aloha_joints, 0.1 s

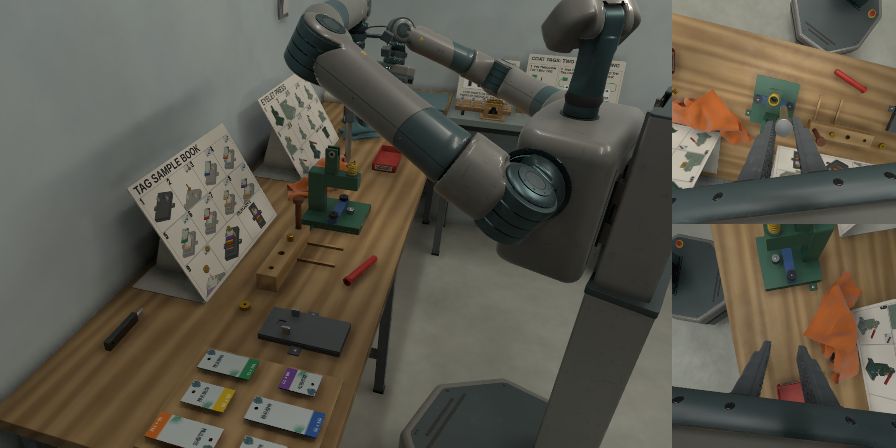R joints 87 46 -65 87 -81 103 -48, 651 -285 229, -1 26 -97, 100 3 0, 40. L joints 118 10 -97 81 -62 93 -68, 594 -26 321, -1 1 -100, -67 75 1, 27. Torso joints 599. Base. Camera -134 1020 751, 51 -70 -51, -80 -60 3
[2.065, 0.171, -1.697, 1.414, -1.082, 1.619, -1.191, 0.21, 1.526, 0.802, -1.139, 1.527, -1.419, 1.793, -0.833, 0.31, 0.599, 0.000, 0.000, 0.000]

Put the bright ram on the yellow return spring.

[2.060, 0.119, -1.689, 1.375, -1.085, 1.608, -1.194, 0.00, 1.527, 0.800, -1.139, 1.527, -1.419, 1.794, -0.831, 0.31, 0.598, 0.000, 0.000, 0.000]
